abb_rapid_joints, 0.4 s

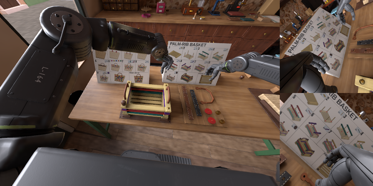R joints 108 60 -124 81 89 -38 21, 616 -393 151, -1 1 -100, 100 5 -1, 38, tips 12 14 105, 18 64 106, 3 65 105, -11 65 102, -23 67 92. L joints 111 4 -119 77 96 -37 35, 587 -99 203, 0 0 -100, -76 64 0, 38, tips 13 -14 105, 18 -64 105, 3 -64 105, -11 -66 102, -23 -66 92. Torso joints 710. Base. Camera 128 5 571, 59 6 -80, 10 -99 0
T_ROB_R: MoveAbsJ [107.7,60.1,-123.7,81.1,89.2,-38.1,21.4], vmax, fine, tool0;
T_ROB_R: g_MoveTo 38.5;
T_ROB_R: Set_thumb [12.2,13.6,104.9];
T_ROB_R: Set_index [17.7,64.4,105.7];
T_ROB_R: Set_middle [3.5,64.9,105.5];
T_ROB_R: Set_ring [-10.7,65.1,102.4];
T_ROB_R: Set_little [-23.4,66.6,91.9];
T_ROB_L: MoveAbsJ [110.7,4.5,-118.8,76.6,96.3,-37.3,35.2], vmax, fine, tool0;
T_ROB_L: g_MoveTo 38.0;
T_ROB_L: Set_thumb [12.7,-13.7,104.6];
T_ROB_L: Set_index [18.1,-64.0,105.3];
T_ROB_L: Set_middle [3.4,-64.5,105.1];
T_ROB_L: Set_ring [-10.9,-65.6,102.0];
T_ROB_L: Set_little [-23.3,-66.3,91.6];
Set_torso [709.9];
Set_base [0.0,0.0,0.0];

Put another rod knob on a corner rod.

T_ROB_R: MoveAbsJ [97.8,58.5,-120.7,70.6,87.2,-33.9,24.3], vmax, fine, tool0;
T_ROB_R: g_MoveTo 38.3;
T_ROB_R: Set_thumb [12.1,13.8,104.9];
T_ROB_R: Set_index [17.6,63.7,105.6];
T_ROB_R: Set_little [-23.3,65.9,91.8];
T_ROB_L: MoveAbsJ [110.7,4.5,-118.9,76.7,96.0,-37.1,35.5], vmax, fine, tool0;
T_ROB_L: g_MoveTo 38.1;
T_ROB_L: Set_thumb [12.8,-14.0,104.6];
T_ROB_L: Set_index [18.0,-63.3,105.2];
T_ROB_L: Set_ring [-10.9,-65.7,102.0];
T_ROB_L: Set_little [-23.3,-66.4,91.6];
Set_torso [711.1];
Set_base [0.2,-0.1,0.0];
